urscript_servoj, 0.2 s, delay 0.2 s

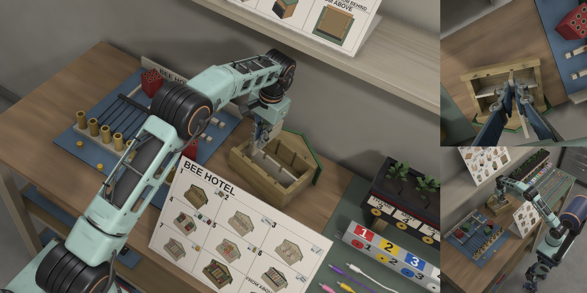R joints 2 52 -8 60 7 69 0, 668 -65 181, 0 0 -100, 17 99 0, 7. Torso joints 447. Base. Camera -166 -344 1201, 57 27 -78, 53 -84 9
servoj([0.0296, 0.9080, -0.1440, 1.0405, 0.1209, 1.2037, 0.0070])
rq_move(242)
set_torso([0.447])
set_base([0.000, 0.000, 0.0000])

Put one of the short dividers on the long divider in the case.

servoj([0.1264, 0.9314, -0.1529, 1.0553, 0.1291, 1.1642, -0.0538])
rq_move(255)
set_base([0.000, 0.000, -0.0001])
